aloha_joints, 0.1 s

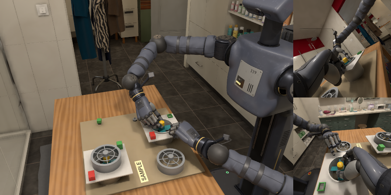R joints 88 44 -102 89 142 -58 -28, 466 -88 97, -58 27 -77, 42 91 0, 20, tips 15 22 124, 15 72 125, 6 43 74, -10 40 66, -21 39 60. L joints 19 39 -42 118 97 -25 -53, 436 -14 85, 26 -72 -64, -22 60 -77, 0, tips 21 -44 80, 17 -48 125, 6 -44 74, -10 -40 66, -22 -39 60. Torso joints 647. Base. Camera 837 703 757, -31 -79 -52, -93 37 -2
[0.331, 0.677, -0.733, 2.052, 1.696, -0.429, -0.930, 0.00, 0.021, -0.044, 0.080, 0.017, -0.048, 0.125, 0.006, -0.044, 0.074, -0.010, -0.040, 0.066, -0.022, -0.039, 0.060, 1.531, 0.768, -1.786, 1.556, 2.485, -1.011, -0.492, 0.21, 0.015, 0.022, 0.124, 0.015, 0.072, 0.125, 0.006, 0.043, 0.074, -0.010, 0.040, 0.066, -0.021, 0.039, 0.060, 0.647, 0.000, 0.000, 0.000]

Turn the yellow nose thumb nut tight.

[0.331, 0.676, -0.732, 2.052, 1.696, -0.429, -0.930, 0.00, 0.021, -0.045, 0.080, 0.017, -0.047, 0.125, 0.006, -0.043, 0.075, -0.010, -0.040, 0.066, -0.022, -0.039, 0.060, 1.533, 0.769, -1.788, 1.558, 2.482, -1.008, -0.489, 0.21, 0.015, 0.025, 0.124, 0.015, 0.070, 0.125, 0.006, 0.043, 0.074, -0.010, 0.040, 0.067, -0.021, 0.039, 0.060, 0.647, 0.000, 0.000, 0.000]
